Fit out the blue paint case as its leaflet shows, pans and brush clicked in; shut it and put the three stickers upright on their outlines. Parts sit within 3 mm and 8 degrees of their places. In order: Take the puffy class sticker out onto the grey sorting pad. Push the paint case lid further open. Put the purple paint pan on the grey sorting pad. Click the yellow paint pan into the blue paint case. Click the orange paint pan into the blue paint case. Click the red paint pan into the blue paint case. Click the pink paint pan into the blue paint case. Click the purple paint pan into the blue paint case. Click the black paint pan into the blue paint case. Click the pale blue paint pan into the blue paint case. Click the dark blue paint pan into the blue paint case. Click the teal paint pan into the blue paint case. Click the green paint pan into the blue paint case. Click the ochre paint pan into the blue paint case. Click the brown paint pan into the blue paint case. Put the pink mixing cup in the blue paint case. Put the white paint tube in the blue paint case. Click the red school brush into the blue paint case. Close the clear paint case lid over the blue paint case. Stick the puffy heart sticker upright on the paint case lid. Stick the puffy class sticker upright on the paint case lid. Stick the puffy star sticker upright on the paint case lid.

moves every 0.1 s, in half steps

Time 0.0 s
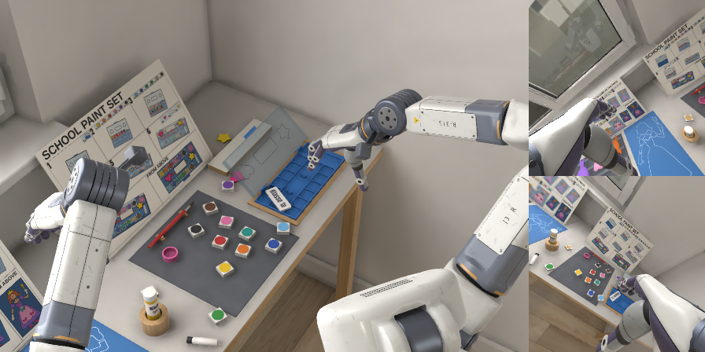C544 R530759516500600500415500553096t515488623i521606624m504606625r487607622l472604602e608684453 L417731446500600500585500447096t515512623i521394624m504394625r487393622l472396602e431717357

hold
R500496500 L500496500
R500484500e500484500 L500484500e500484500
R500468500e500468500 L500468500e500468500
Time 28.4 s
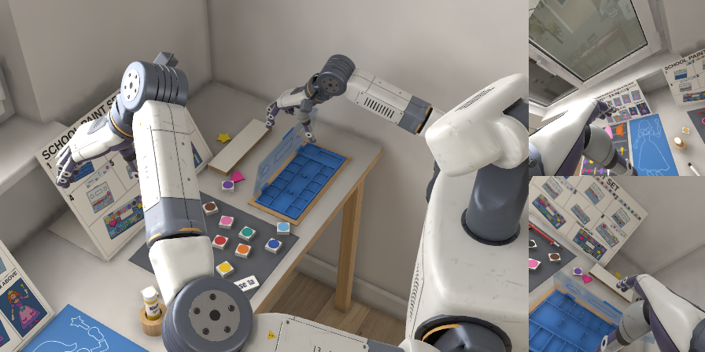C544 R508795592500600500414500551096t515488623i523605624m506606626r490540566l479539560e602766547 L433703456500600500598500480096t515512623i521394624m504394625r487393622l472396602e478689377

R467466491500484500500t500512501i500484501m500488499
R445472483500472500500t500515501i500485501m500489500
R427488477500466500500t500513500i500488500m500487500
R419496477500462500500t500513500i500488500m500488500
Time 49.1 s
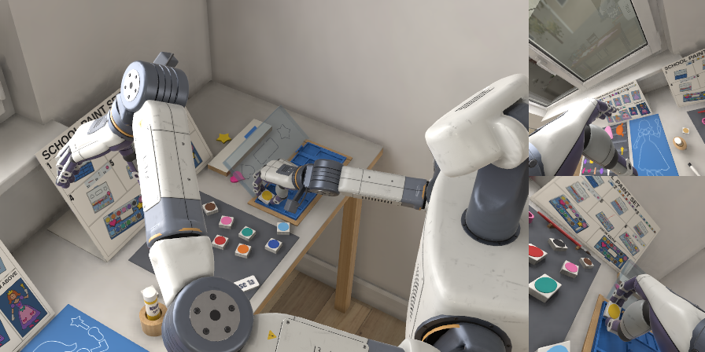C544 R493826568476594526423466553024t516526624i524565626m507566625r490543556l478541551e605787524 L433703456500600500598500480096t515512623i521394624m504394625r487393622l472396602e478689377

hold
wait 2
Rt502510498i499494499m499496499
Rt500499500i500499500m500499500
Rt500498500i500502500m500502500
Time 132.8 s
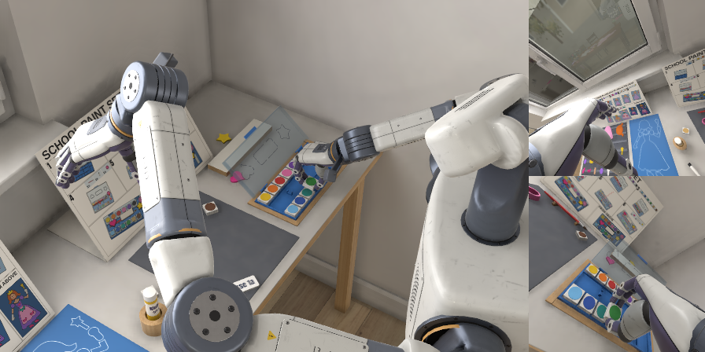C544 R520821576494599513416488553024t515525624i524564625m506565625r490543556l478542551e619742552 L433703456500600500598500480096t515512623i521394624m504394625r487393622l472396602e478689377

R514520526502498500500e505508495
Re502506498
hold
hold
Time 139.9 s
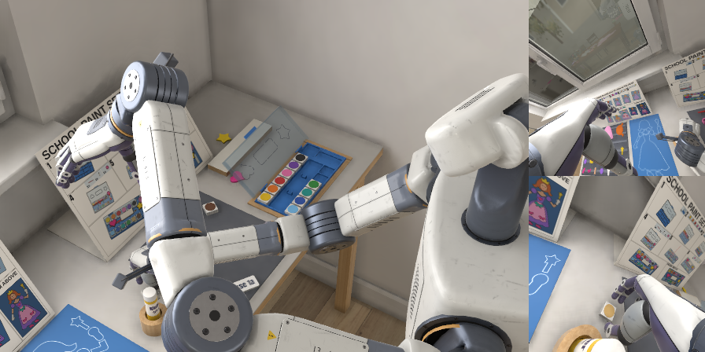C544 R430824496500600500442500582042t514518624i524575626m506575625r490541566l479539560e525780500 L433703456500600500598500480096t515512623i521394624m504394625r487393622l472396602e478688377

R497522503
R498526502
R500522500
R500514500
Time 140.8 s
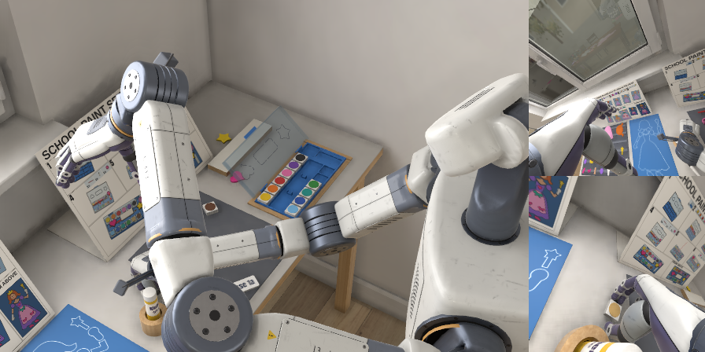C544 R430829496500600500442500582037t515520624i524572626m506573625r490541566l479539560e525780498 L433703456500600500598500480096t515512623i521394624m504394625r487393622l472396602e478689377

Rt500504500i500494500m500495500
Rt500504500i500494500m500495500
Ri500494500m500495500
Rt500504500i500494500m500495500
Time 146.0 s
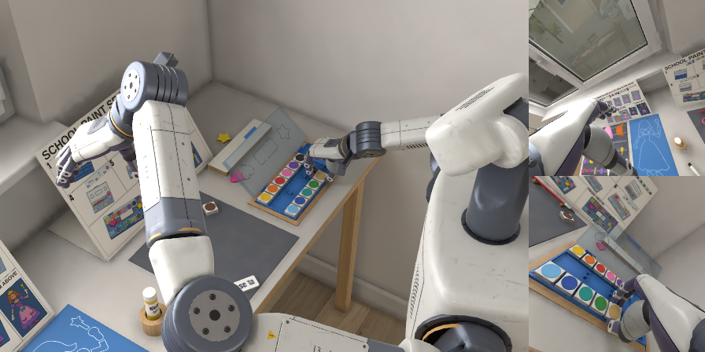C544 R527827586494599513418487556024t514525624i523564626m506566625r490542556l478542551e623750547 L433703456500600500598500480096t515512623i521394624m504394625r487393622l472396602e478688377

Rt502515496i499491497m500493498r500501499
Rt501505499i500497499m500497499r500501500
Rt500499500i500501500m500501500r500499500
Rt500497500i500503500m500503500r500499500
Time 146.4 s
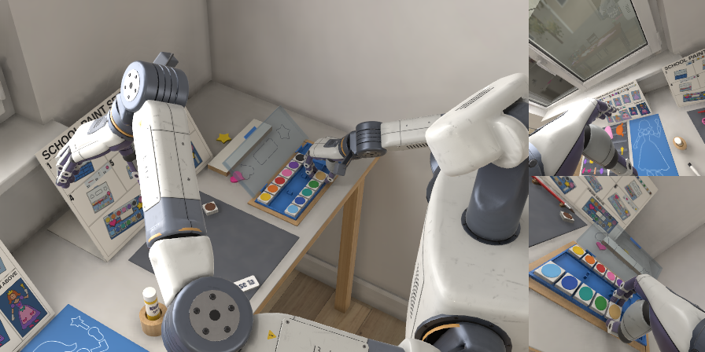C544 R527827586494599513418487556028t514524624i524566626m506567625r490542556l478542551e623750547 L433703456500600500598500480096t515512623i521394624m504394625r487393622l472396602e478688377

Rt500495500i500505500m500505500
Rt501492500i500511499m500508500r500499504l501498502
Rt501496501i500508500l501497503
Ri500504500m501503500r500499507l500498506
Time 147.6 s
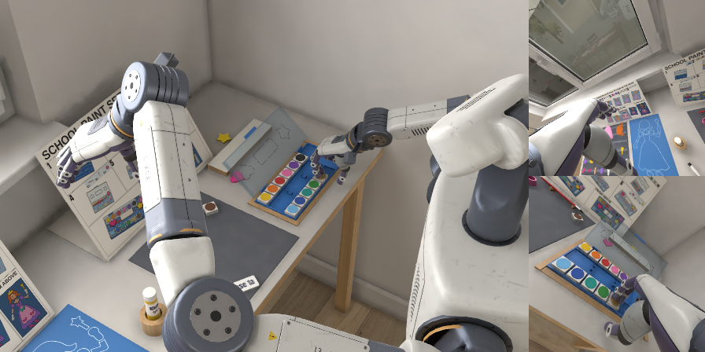C544 R532825584499600501415499552040t515518624i523574625m506574625r490540566l479539559e625742549 L434702455500600500598500480096t515512623i521394624m504394625r487393622l472396602e478689377

R502526500e498524492
R504526499m500503501
R506526499497500497500
Ri501503500
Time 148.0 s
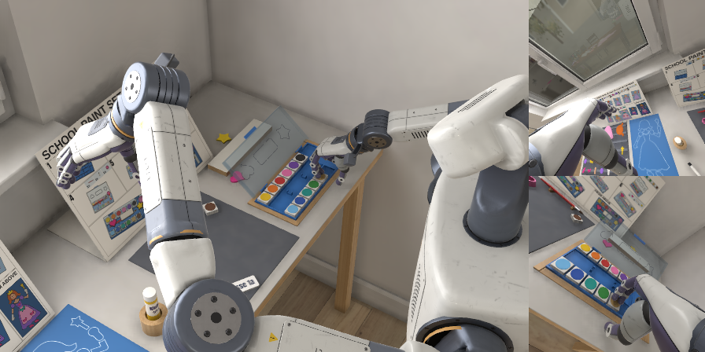C544 R532825584497600501415497552039t515519624i523573625m506573624r490540566l479539559e625744548 L434702455500600500598500480096t515512623i521394624m504394625r487393622l472396602e478689377

Ri501504501m500505502
R505520497i502505501
R505496497497502495500m500506502e508512490
R501468494497504495500i502505501m500506502e517528476
R484440475497510497500i500501500e514554462
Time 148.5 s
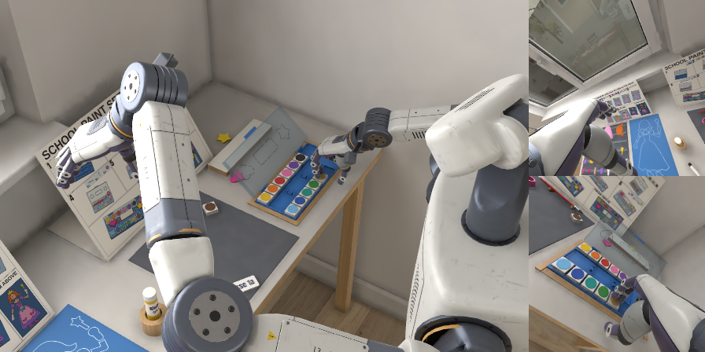C544 R533823583499600500415499553044t515519624i525578626m506578626r490540566l479539559e628748545 L433703456500600500598500480096t515512623i521394624m504394625r487393622l472396602e478689377

R470430449500518498500i499498500m500498500e503562465
R458452427500524500500m500497499e483558477
R445480418500526500500m500497499
R430498421500526498500
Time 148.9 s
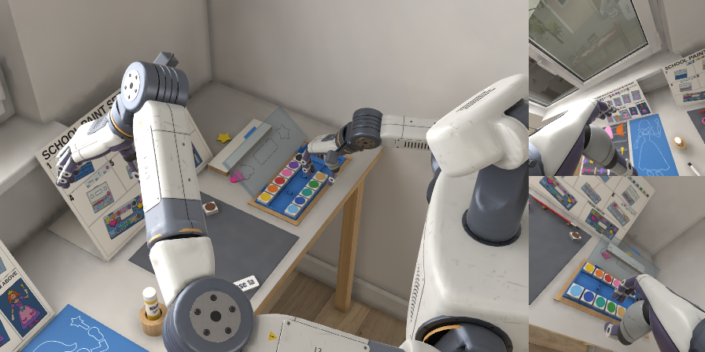C544 R524813569500600500425500566042t515518624i524576626m506576625r490540566l479539559e625760539 L433702455500600500598500480096t515512623i521394624m504394625r487393622l472396602e478688377

R418502434500526498500
R407498457500522500500
R399498477500520500500
R394500492500516500500
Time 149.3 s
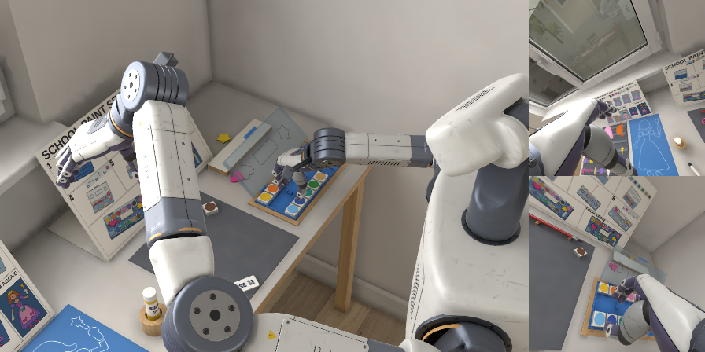C544 R505813559500600500438500578042t515518624i524576626m506576625r490540566l479539559e604771543 L433702456500600500598500480096t515512623i521394624m504394625r487393622l472396602e478688377

R391500499500514500500
R390500503500514502500
R390498503500516502500
R392498501500514500500
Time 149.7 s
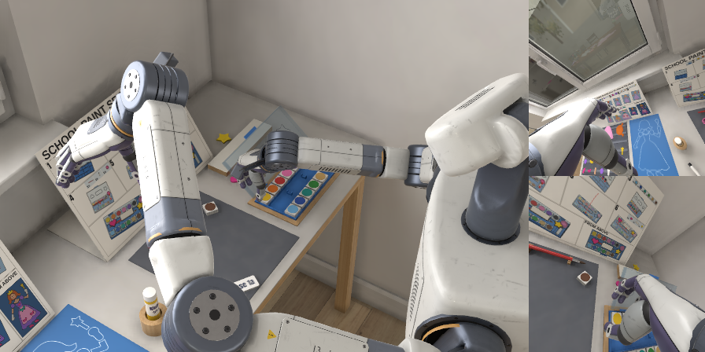C544 R482813560500600500447500585042t515518624i524576626m506576625r490540566l479539559e578778540 L433703456500600500598500480096t515512623i521394624m504394625r487393622l472396602e478688377

R392502501500514500500
R400518501500514502500
R416534502500512502500
R449544501
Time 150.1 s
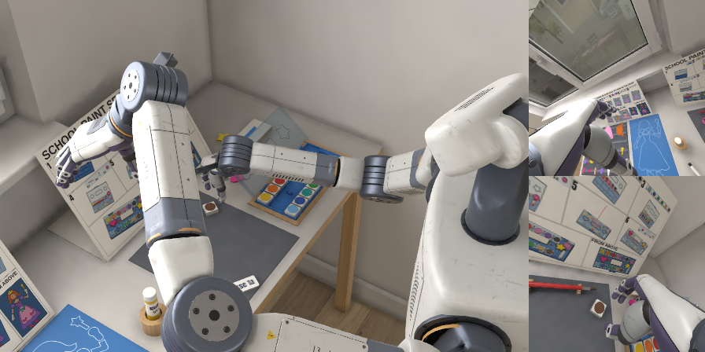C544 R461816560501600499455501590042t515518624i524576626m506576625r490540566l479539559e555780533 L433703456500600500598500480096t515512623i521394624m504394625r487393622l472396602e478688377

R482544500
R500532500
hold
hold
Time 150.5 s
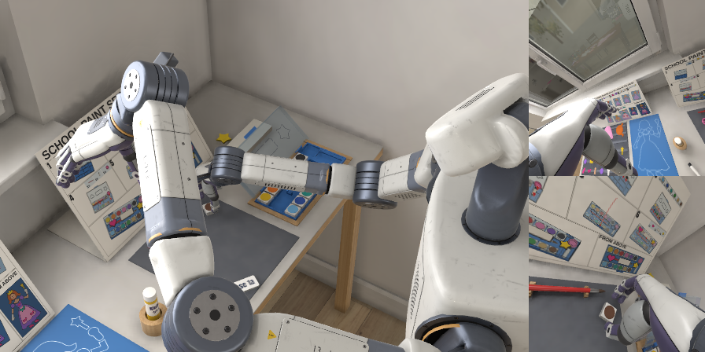C544 R459823560500600500456500590042t515518624i524576626m506576625r490540566l479539559e553781531 L433703456500600500598500480096t515512623i521394624m504394625r487393622l472396602e478688377

hold
R500512502
R501522504500502500500
R500526502
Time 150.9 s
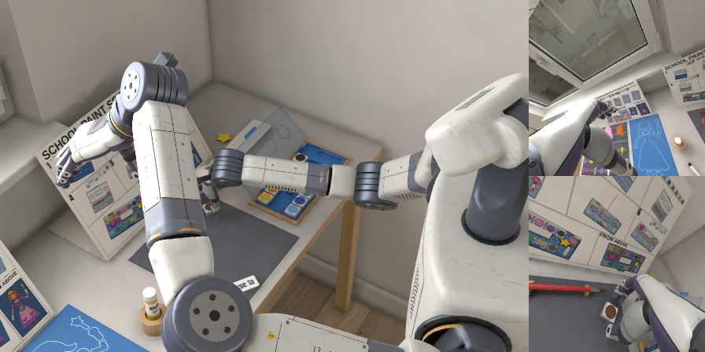C544 R459825561500600500456500590042t515518624i524576626m506576625r490540566l479539559e553782530 L433703456500600500598500480096t515512623i521394624m504394625r487393622l472396602e478689377

R500522500
R500514500
hold
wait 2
Rt500504500i500495500m500495500
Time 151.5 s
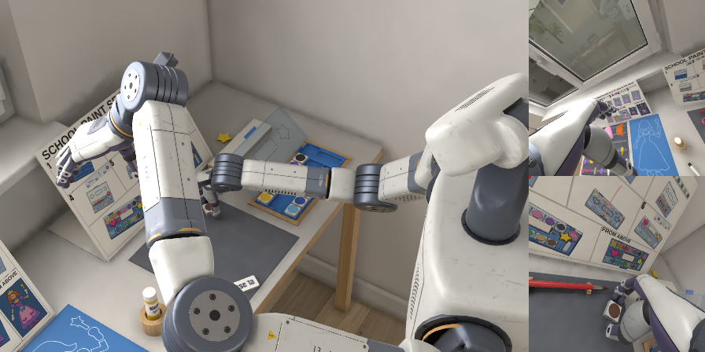C544 R459828561500600500457500590042t515518624i524576626m506576625r490540566l479539559e553782529 L433703456500600500598500480096t515512623i521394624m504394625r487393622l472396602e478688377

hold
Rt500504500i500494500m500495500
Rt500504500i500494500m500495500
Rt500504500i500494500m500495500
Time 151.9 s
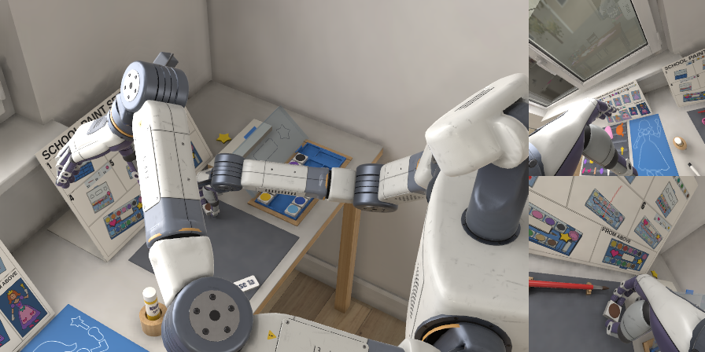C544 R459828561500600500457500590031t515523624i524568626m506569625r490540566l479539559e553782529 L433703456500600500598500480096t515512623i521394624m504394625r487393622l472396602e478688377

Rt500504500i500494500m500495500
Rt500499500i500499500m500498500
Rt501507499i499496499m500497499r500500499
Rt502516496i499493497m500494497r500500497l501500497
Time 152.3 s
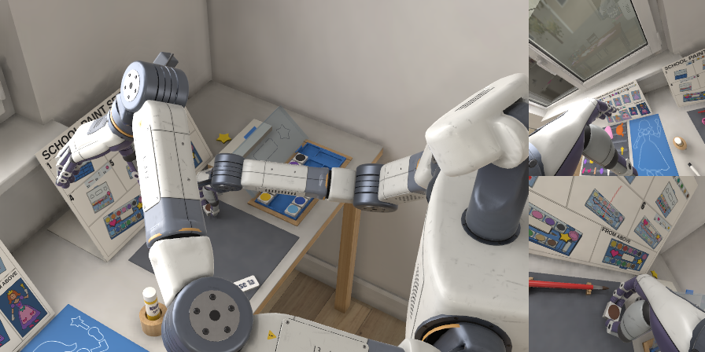C544 R459828561500600500457500590026t515524624i524565626m506566625r490540566l479539559e553782529 L433703456500600500598500480096t515512623i521394624m504394625r487393622l472396602e478688377

Rt502522494i499490497m500492496
R500492500t502520494r500500497
R500476500500498500500t502520494i498489497m500491497r500500497l501500497
R506454501502496500500e509488521
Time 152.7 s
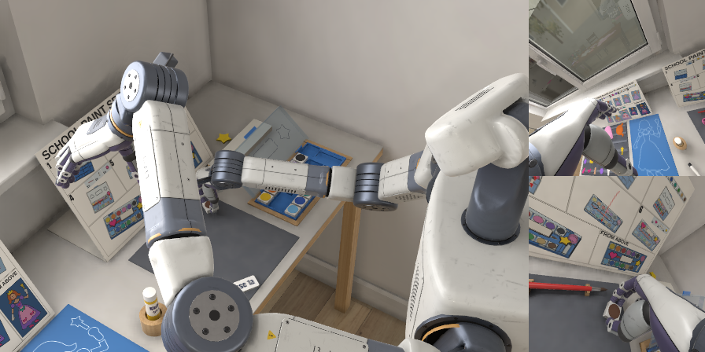C544 R459825561500600500456500590025t515526624i524565625m507566625r490540561l479539555e553782530 L433703456500600500598500480096t515512623i521394624m504394625r487393622l472396602e478688377

R517438502502494500500r500500497
R542438505502492500500r500501497l500500498
R574454509502490500500
R594474510502486500500
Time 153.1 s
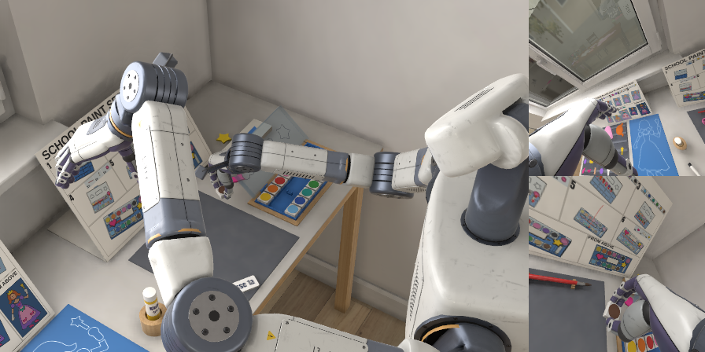C544 R470813562500600502450498587024t515526624i524565625m507566625r490541558l479539553e562780537 L433703456500600500598500480096t515512623i521394624m504394625r487393622l472396602e478689377

R603490510502486500500r500501498l500501499
R603500510504486499500
R605502510504486499500e619464531
R605500510504486499500i499489497r499501499l500501499
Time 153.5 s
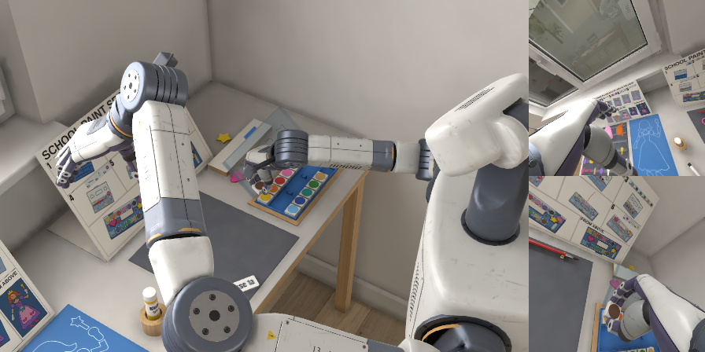C544 R492813564500600505441496581024t515526624i524565625m507566625r490542557l479540552e587775543 L433703456500600500598500480096t515512623i521394624m504394625r487393622l472396602e478689377

R605500512502486500500
R600500519502484500500
R595500532504482499500
R587502551506478501500
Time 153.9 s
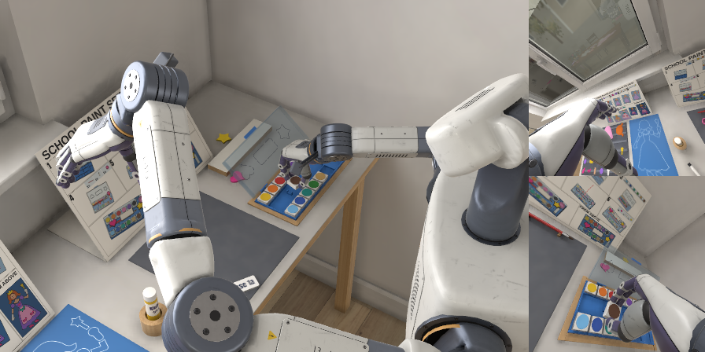C544 R513813569499600508431493572024t515526624i524565625m507566625r490542556l478541551e611764545 L433703456500600500598500480096t515512623i521394624m504394625r487393622l472396602e478689377

R577502569506476501500
R567504582506476501500
R558504586506476501500
R552516581506478501500e530470496
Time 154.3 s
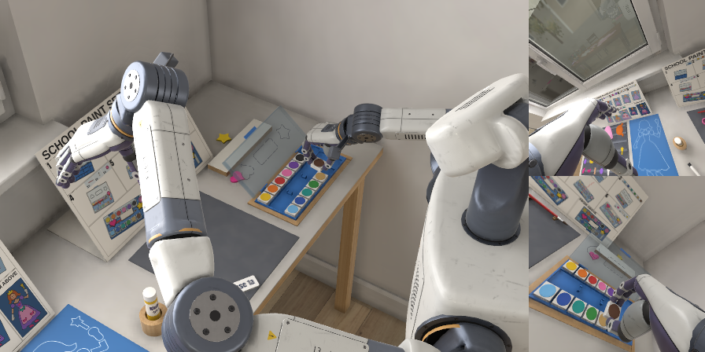C544 R526813586496599512419490558024t515526624i524565625m507566625r490542556l478541551e626753544 L433703456500600500598500480096t515512623i521394624m504394625r487393622l472396602e478689377

R542534569504482501500e515490495
R528546545504488501500e502514491
R515548523e495526489
R505536505e495524489
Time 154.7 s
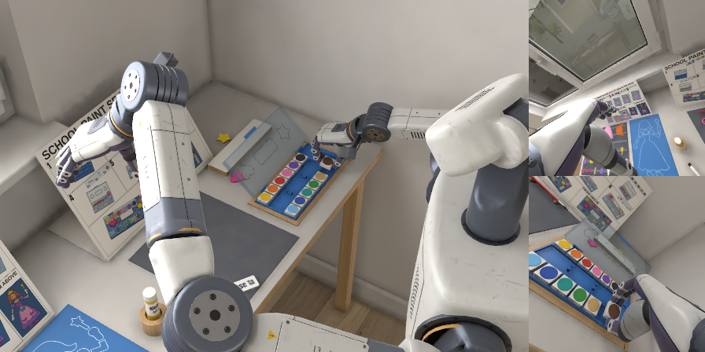C544 R532823595494599514415488552024t515526624i524565625m507566625r490542556l478541551e627754542 L433703456500600500598500480096t515512623i521394624m504394625r487393622l472396602e478689377

R500516498500500500500e497512495
Re500504498
hold
R500500500
R500504500500502500500
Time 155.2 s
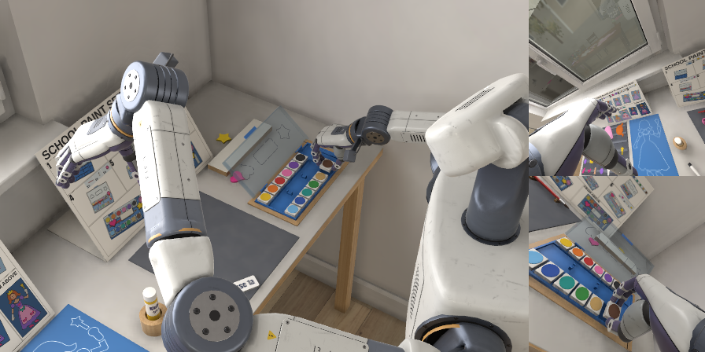C544 R532824594494599514415488552024t515526624i524565625m507566625r490542556l478541551e626755542 L433703456500600500598500480096t515512623i521394624m504394625r487393622l472396602e478689377

R500510500500506502500
R500514498500508502500
R498514498
R500510500
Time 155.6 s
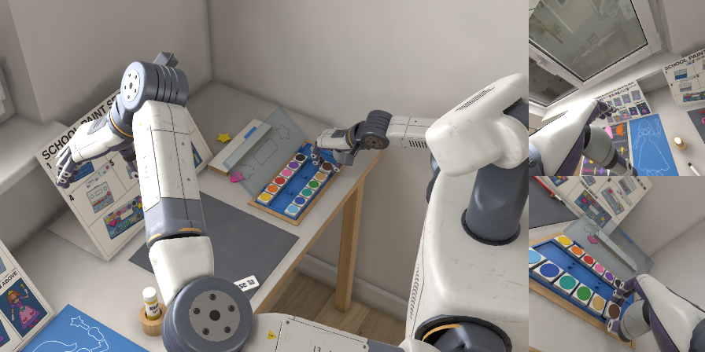C544 R531826594494599514418487555024t515526624i524565625m507566625r490542556l478541551e626759540 L433703456500600500598500480096t515512623i521394624m504394625r487393622l472396602e478689377

R500506500
R502504498
R501502496
hold
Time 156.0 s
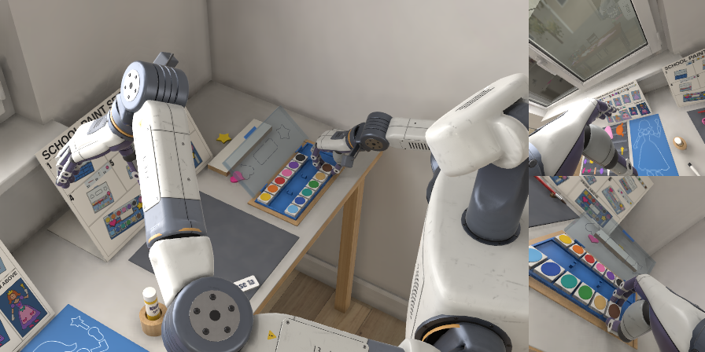C544 R531827594494599514418487555024t515526624i524565625m507566625r490542556l478541551e626760539 L433703456500600500598500480096t515512623i521394624m504394625r487393622l472396602e478689377

R502500498
hold
hold
Rt502514497i499491498m499492498r500501499l500501500
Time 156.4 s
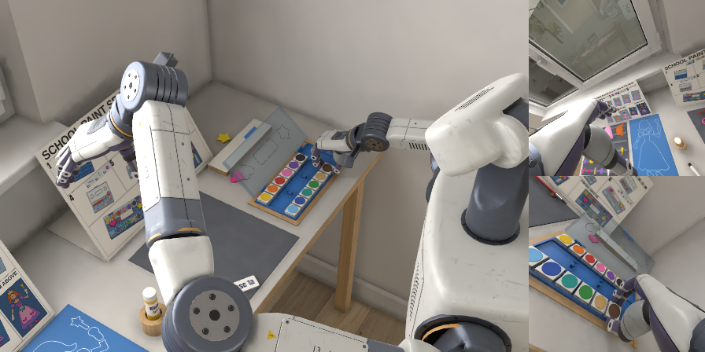C544 R532827594494599514418487555024t515526624i524566626m507566625r490542556l478541551e626760539 L433703456500600500598500480096t515512623i521394624m504394625r487393622l472396602e478689377

Rt501505499i500497499m500497499r500500499l500501500
Rt500499500i500501500m500501500r500499500l500499500
Rt500497500i500503500m500503500l500499500
Rt500495500i500505500m500505500
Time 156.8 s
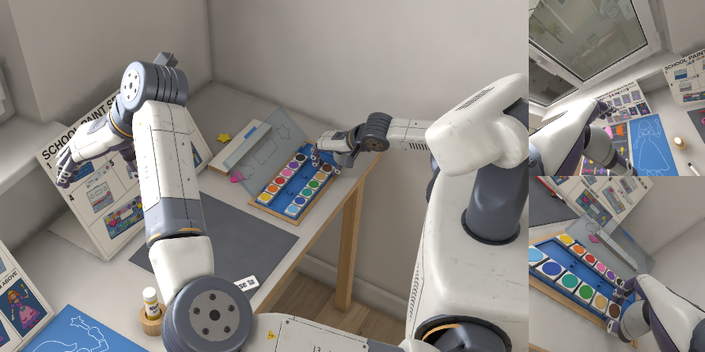C544 R532827594494599514418487555030t515524624i525569626m507569626r490542556l478541551e626760539 L433703456500600500598500480096t515512623i521394624m504394625r487393622l472396602e478689377

Rt500492500i499509499m500508499r500499502l500500503
Rt500495500i499507499m500506499r500499506l501499503
Ri499503500m499503500l501499506
R500498500
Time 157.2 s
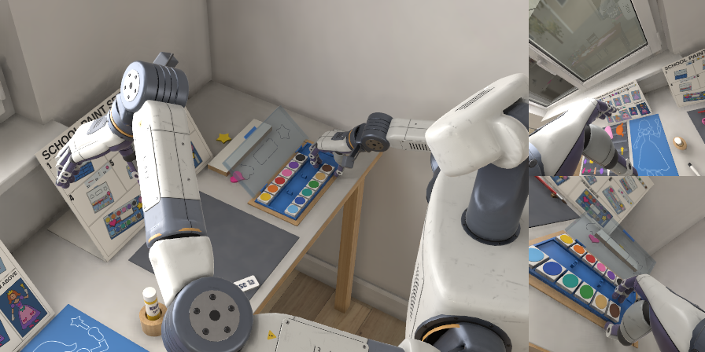C544 R532827594494599514418487555042t515518624i524576625m506576625r490540562l478540556e626760539 L433703456500600500598500480096t515512623i521394624m504394625r487393622l472396602e478689377

R502490502493498495500r500500502l501499504
R508482498484494493500r500500502l500500502
R521484493482494492500r500500502e507456521
R534492486482494492500r500500502l500500501e515480501
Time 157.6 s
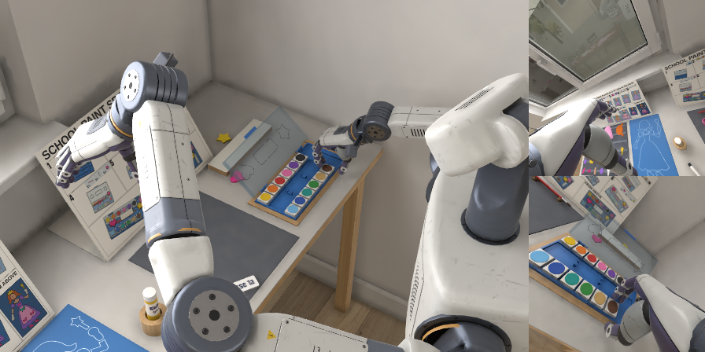C544 R535824592499600504415497553042t515518624i523575626m506576625r490540564l478539559e626752543 L433703456500600500598500480096t515512623i521394624m504394625r487393622l472396602e478688377

R526504488r500500502e511498494
R509516496496498499500e502504498
R502522500
R502526500
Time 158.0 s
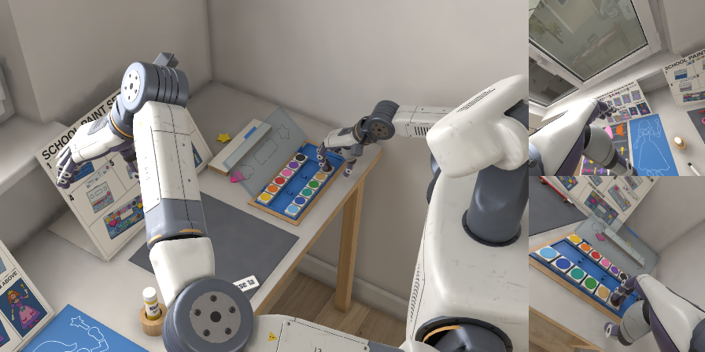C544 R537825591499600501415498552041t515518624i523574625m506574624r490540566l478539560e628752542 L433702455500600500598500480096t515512623i521394624m504394625r487393622l472396602e478689377

R504526499i501502500m501501501
hold
Ri501503501m501502501
Ri501504501
R503518497t500497500i501507501m501506501
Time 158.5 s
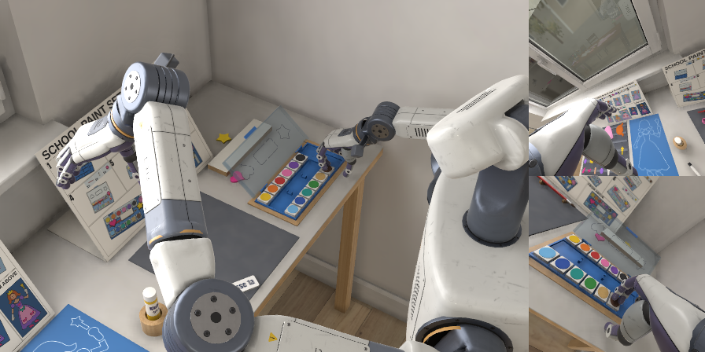C544 R537825591498600502415497552040t515518624i523573625m506574624r490540566l478539560e628753542 L434702455500600500598500480096t515512623i521394624m504394625r487393622l472396602e478689377

R503494497i501508501m501507502
R494468493497502495500i501509501m501508502e503504495
R462456476497510497500i500504500m500504501e490530490
R435462455500520498500i500498500m499499499e468544495
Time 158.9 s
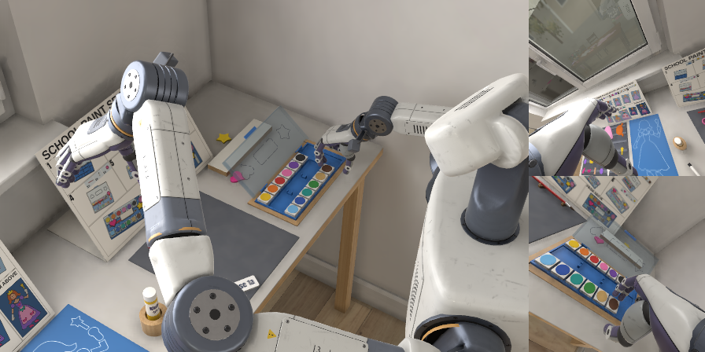C544 R534821589500600500416500555051t514515624i524582625m507582626r490540566l478539560e628755541 L433703456500600500598500480096t515512623i521394624m504394625r487393622l472396602e478689377

R415478441500526500500i499497500m499497499
R409492438500528500500
R407500438500528500500i500499500
R409500440500528500500i500499500
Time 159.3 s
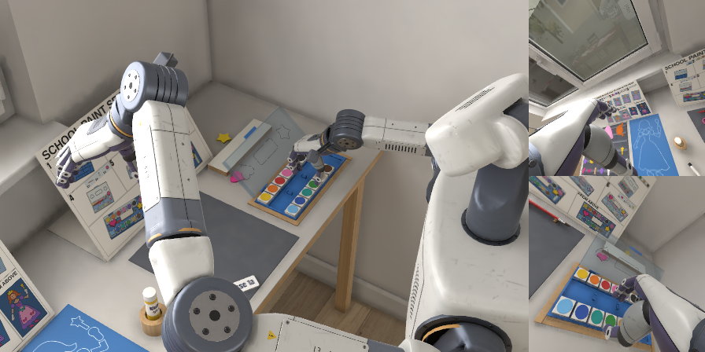C544 R516818576500600500429500570049t515515624i524579625m506579625r490540566l478539560e615767541 L433703456500600500598500480096t515512623i521394624m504394625r487393622l472396602e478688377

R408500436500528500500
R408500436500528500500
R406500436500528500500
R406500436500528500500
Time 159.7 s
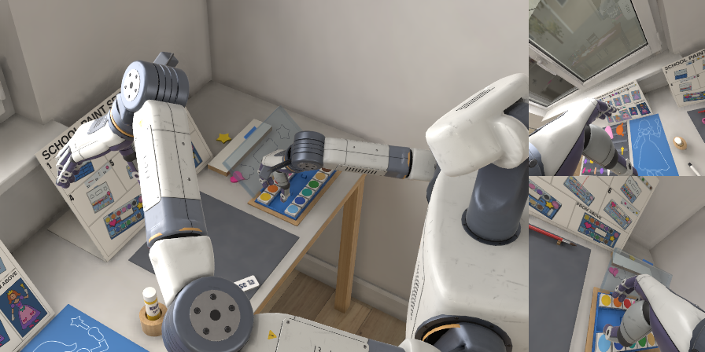C544 R496818563500600500445500584048t515515624i524578625m506579625r490540566l478539560e593779538 L433702456500600500598500480096t515512623i521394624m504394625r487393622l472396602e478688377

R408500436500526500500
R408500434500526500500
R408500436500528500500
R408500436500528500500
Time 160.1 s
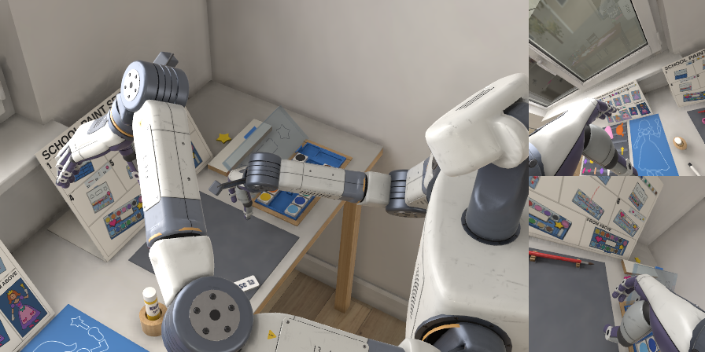C544 R476818549500600500464500593048t515515624i524578625m506579625r490540566l478539560e567787528 L433703456500600500598500480096t515512623i521394624m504394625r487393622l472396602e478688377

R408500436500526500500
R408500436500526500500
R410500436500528500500
R411500438502528500500
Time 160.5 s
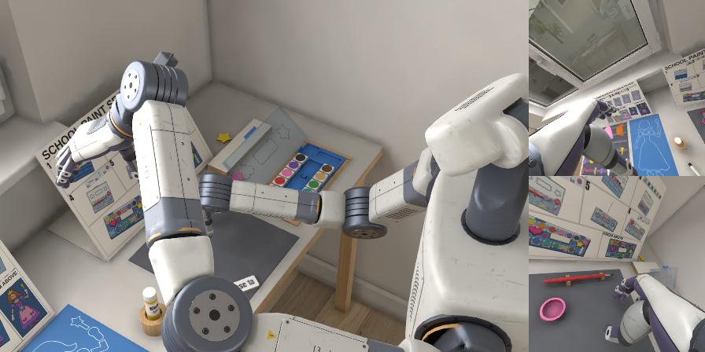C544 R457818536500600499483501599048t515515624i524578625m506579625r490540566l478539560e543787514 L433703456500600500598500480096t515512623i521394624m504394625r487393622l472396602e478688377

R411500438502526500500e396456445
R418504444500524500500e407450451
R442516459500518502500e435462457
R468526476500510502500
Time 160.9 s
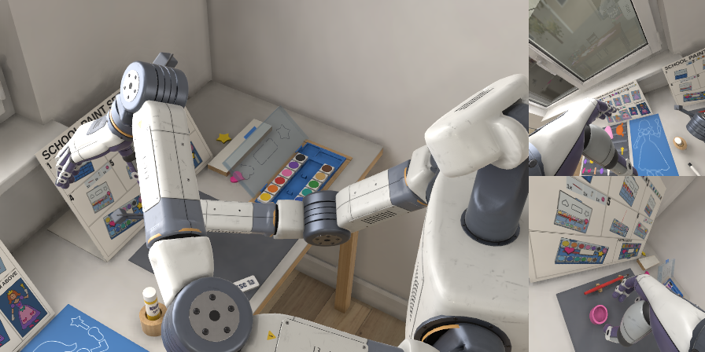C544 R440819524500600500500500600048t515515624i524578625m506579625r490540566l478539560e523778503 L433703456500600500598500480096t515512623i521394624m504394625r487393622l472396602e478689377

R488520490
R495508497
hold
hold
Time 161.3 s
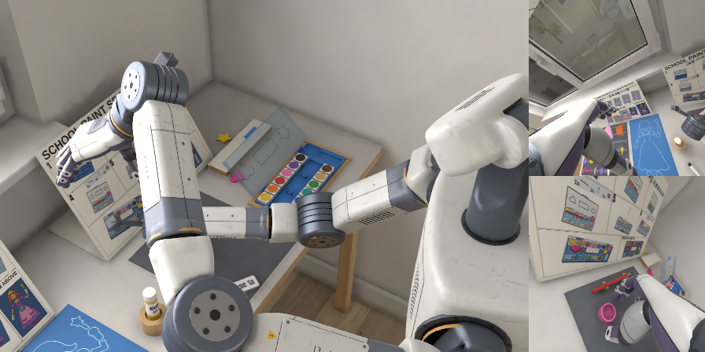C544 R438822523500600500502500600048t515515624i524578625m506579625r490540566l478539560e521776501 L433703456500600500598500480096t515512623i521394624m504394625r487393622l472396602e478689377

R500512502
R500524502
R500528502
R500524502
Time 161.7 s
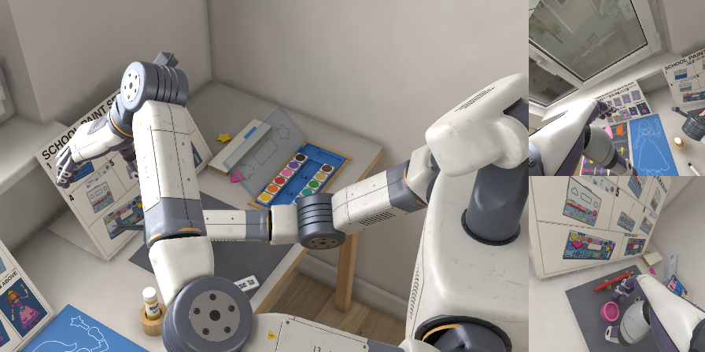C544 R438826523500600500502500600048t515515624i524578625m506579625r490540566l478539560e522777500 L433703456500600500598500480096t515512623i521394624m504394625r487393622l472396602e478689377

hold
R500504500
hold
hold
Rt500505500i500495500m500495500
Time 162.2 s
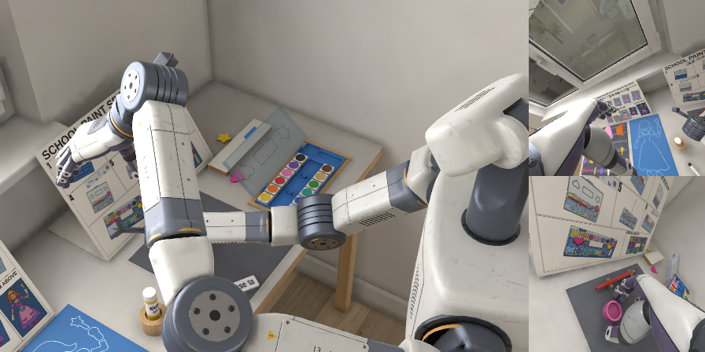C544 R438827523500600500502500600048t515515624i524578625m506579625r490540566l478539560e522777500 L433703456500600500598500480096t515512623i521394624m504394625r487393622l472396602e478689377

hold
Ri500495500m500495500
Rt500504500i500495500m500495500
Ri500495500m500495500
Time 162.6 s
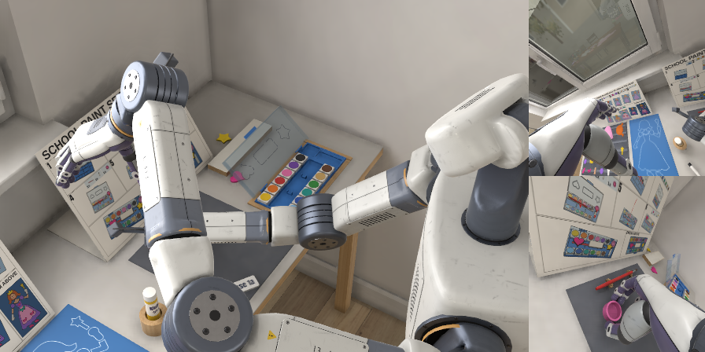C544 R438827523500600500502500600035t515521624i524571626m506571625r490540566l478539560e522777500 L433703456500600500598500480096t515512623i521394624m504394625r487393622l472396602e478689377

Rt500503500i500495500m500495500
Rt500503500i500494500m500495500
Rt500499500i500497500m500495500
Rt501502500m500499500
